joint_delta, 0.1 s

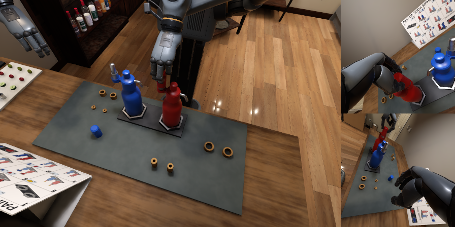R joints 116 101 -109 88 140 -74 -57, 532 -431 307, 1 1 -100, 51 86 1, 30, tips 17 24 124, 26 70 124, 6 70 125, -13 40 67. L joints 129 60 -104 129 82 -66 98, 506 9 301, 0 1 -100, -100 -2 0, 24, tips 17 -25 123, 25 -65 125, 6 -66 124, -13 -41 58. Torso joints 719. Base. Camera 910 147 704, -54 -13 -83, -28 96 4

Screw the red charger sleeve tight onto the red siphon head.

R500500500499500500499501t500500500i500500500r500500500 L459577509517497643242485t503474492i499516495m500511495r500499499 B500500500
